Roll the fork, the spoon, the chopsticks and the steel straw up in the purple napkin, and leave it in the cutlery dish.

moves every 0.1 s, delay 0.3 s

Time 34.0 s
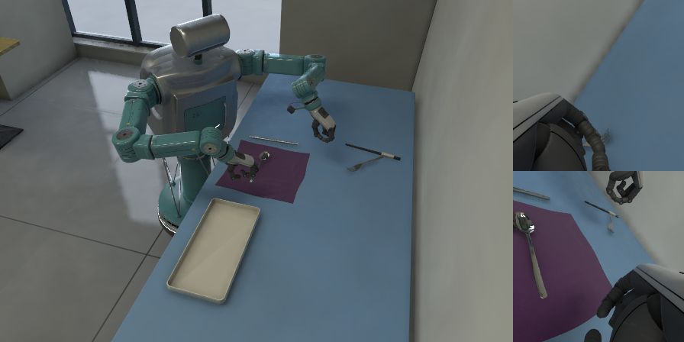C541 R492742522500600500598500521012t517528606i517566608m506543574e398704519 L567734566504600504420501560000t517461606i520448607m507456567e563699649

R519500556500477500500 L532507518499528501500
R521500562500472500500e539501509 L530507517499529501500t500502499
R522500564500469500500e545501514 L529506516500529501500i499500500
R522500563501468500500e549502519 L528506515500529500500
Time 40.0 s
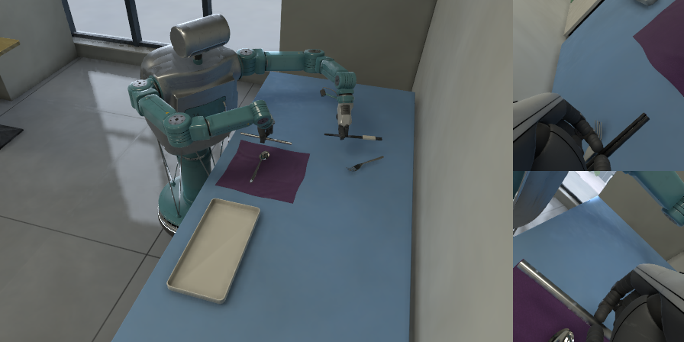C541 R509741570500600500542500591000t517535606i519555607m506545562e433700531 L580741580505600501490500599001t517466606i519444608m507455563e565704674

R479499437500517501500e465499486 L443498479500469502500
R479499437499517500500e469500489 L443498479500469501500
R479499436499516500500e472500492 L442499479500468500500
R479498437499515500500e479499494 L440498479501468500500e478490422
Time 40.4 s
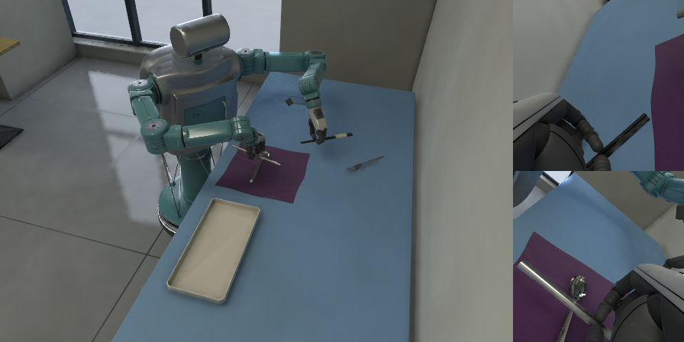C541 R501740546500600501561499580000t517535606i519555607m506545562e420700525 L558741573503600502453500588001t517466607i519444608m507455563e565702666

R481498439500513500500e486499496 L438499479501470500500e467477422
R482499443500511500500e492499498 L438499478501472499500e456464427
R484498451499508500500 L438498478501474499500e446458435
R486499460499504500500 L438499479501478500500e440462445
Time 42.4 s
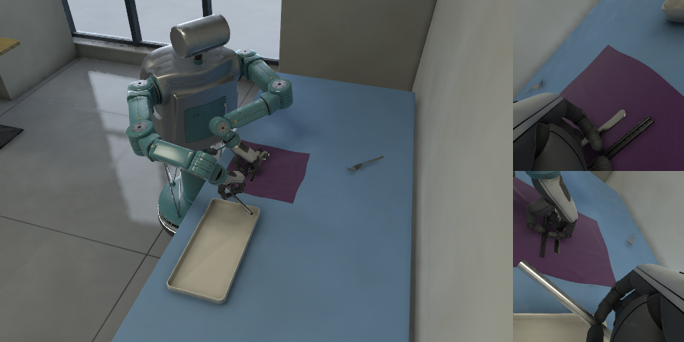C541 R483739495500600500583500555000t517535606i519555607m506545562e410699521 L493762552501600505403500525006t518469606i520441608m507456564e525702599

L500480500t500499500m499499504
L502472501
L509463504m500500502e507466508
L516460508e510451514
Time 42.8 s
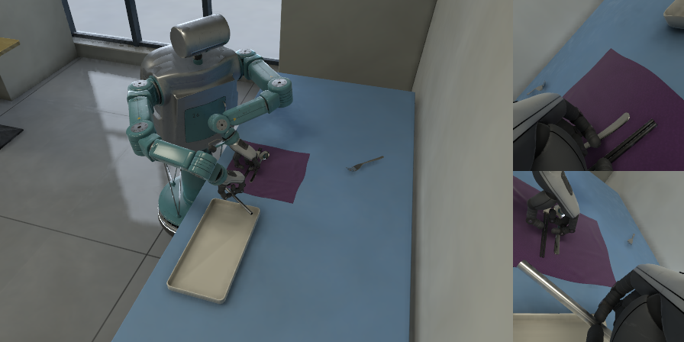C541 R483739495500600500583500555000t517535606i519555607m506545562e410699521 L493756552501600505403500525008t518470607i518437608m506457572e525699599

L512472507e508465512
Rt502506498i501493496 L505490503e503488505
hold
hold
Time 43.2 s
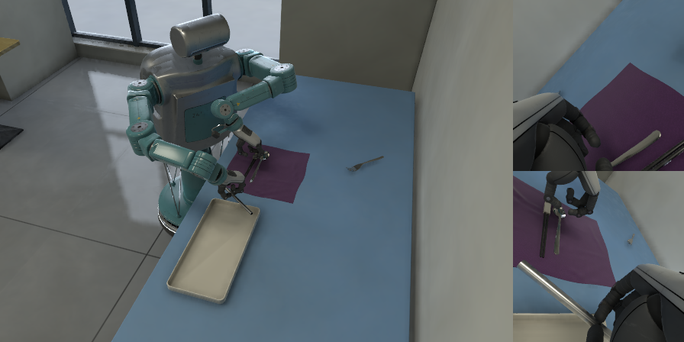C541 R483739495500600500583500555000t517535606i519555607m506545562e410699521 L497743554502600505403500525008t518469607i518437608m506457574e528687602

hold
Lt500503504i499496506m500500504
Lt500514514i498483515m499495522
Lt500527517i501468516m498473543
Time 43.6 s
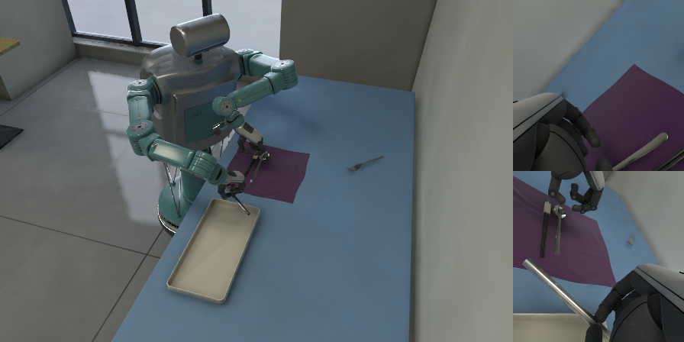C541 R483739495500600500583500555000t519535606i519555607m506545562e410699521 L498742554501600505403500525008t518469607i518437608m506457574e528684603

Lt500536512i503465508m497448544
Lt499528503i505477501m498449526
Lt498515498m501467507
Lt498506498i502497499m501482499
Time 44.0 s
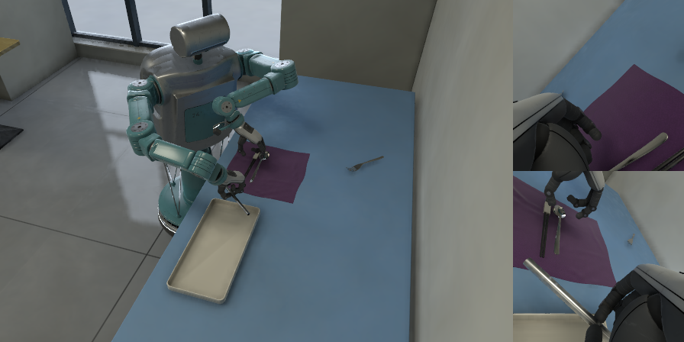C541 R483739495500600500583500555000t519535606i519555607m506545562e410699521 L498742554501600505403500525064t518497625i518404626m504432619e528684603

Lm501491499
hold
hold
L511500502t500490501i500509501m500506500e507492507
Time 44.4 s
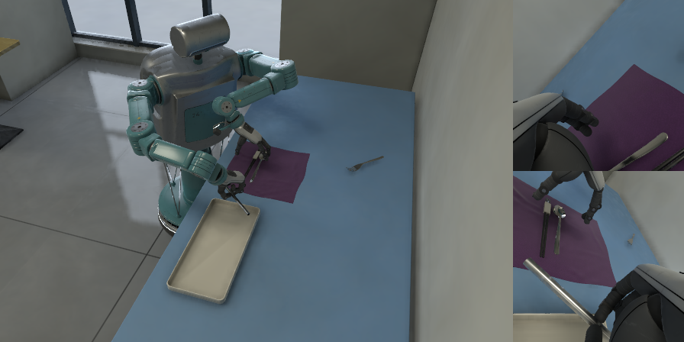C541 R483739495500600500583500555000t519535606i519555607m506545562e410699521 L498742554501600505403500525096t515512623i521394624m504395625e528684603

R500500502 L523500503500501500500t500484501i500515501m500511500e514486514
R503500511500503500500 L532499504499503500500t500484501i500515501m500513500e517479520
R506500522500507500500 L537499505499505500500t500486500i500513500m500513500e524483526
R509500534500511500500 L544498506499507501500t500486500i500513500m500512500e529491530
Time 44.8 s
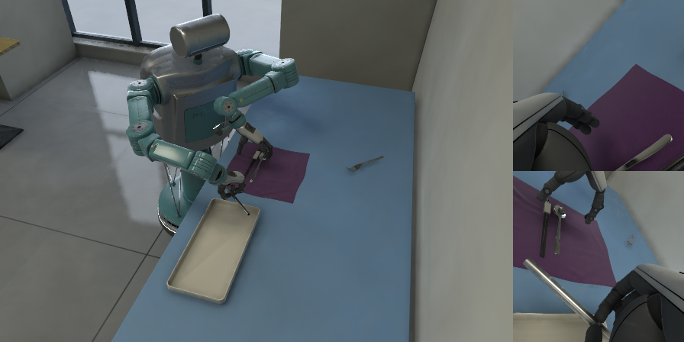C541 R483739495500600500583500555000t519535606i519555607m506545562e409699521 L502742555502600505403500525087t516503624i521403625m504400625e531681606

R511500542500515499500 L549499507499509501500t500487500i500512500m500512500
R513499549500520499500 L553498507499511500500t500488500i500512500m500512500
R513499555501524500500 L555498507499512500500t500490500i500510500m500512500
R514500558501526500500 L555498507498512501500t500497500i500505500m500511500
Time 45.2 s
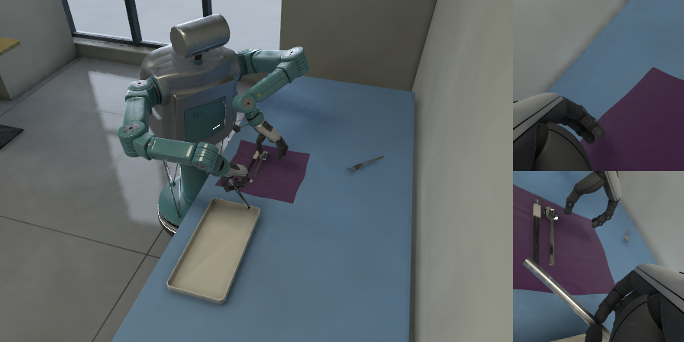C541 R487740508500600499591501542000t519535606i519555607m506545562e400698520 L521741557501600504406500535053t515486624i521420625m504416625e543677618

R515500558501527499500e505477503 L554499508498512501500t500498500i500503500m500505500
R515499560501527499500e519474506 L554500508498513500500t500501500i500501500m500501500
R515500561501527500500e532476509 L556499507498515500500t500497500i500503500m499500500
R515507558501523500500e540487510 L558499507499515500500t499500500i500501500m500501500
